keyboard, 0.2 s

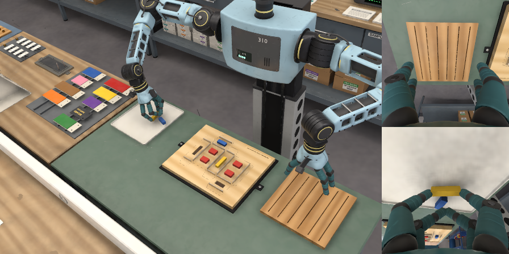R -259 1090 1275, 32 93 -16, 46 0 89, 47, tips 18 -30 131, 19 33 131, -19 6 124, -19 -5 124. L 267 972 779, 0 100 1, -76 0 65, 112, tips 18 66 131, 19 -66 131, -19 -66 131, -19 66 131. Base. Camera 1124, -7 68 73, 99 10 0

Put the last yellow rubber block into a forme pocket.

R> d4 r16 s4 x15
